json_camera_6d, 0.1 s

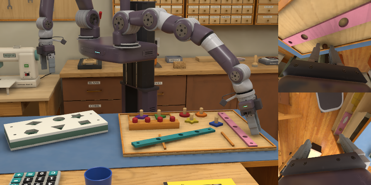R -460 -121 1663, 0 96 27, 60 22 -77, 94. L 441 141 1244, 30 95 9, 48 -24 85, 32. Base. Camera 501, 0 -96 -27
{"right": {"position": [-0.460, -0.121, 1.663], "rotation": [0.804, -0.161, 0.573, 0.595, 0.219, -0.773], "gripper": 0.094}, "left": {"position": [0.441, 0.141, 1.244], "rotation": [-0.824, 0.213, 0.525, 0.477, -0.237, 0.846], "gripper": 0.032}, "base": [0.000, 0.000, 0.000]}

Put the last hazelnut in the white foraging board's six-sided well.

{"right": {"position": [-0.460, -0.121, 1.663], "rotation": [0.804, -0.161, 0.573, 0.595, 0.219, -0.773], "gripper": 0.094}, "left": {"position": [0.441, 0.142, 1.243], "rotation": [-0.824, 0.213, 0.525, 0.477, -0.237, 0.846], "gripper": 0.013}, "base": [0.000, 0.000, 0.000]}
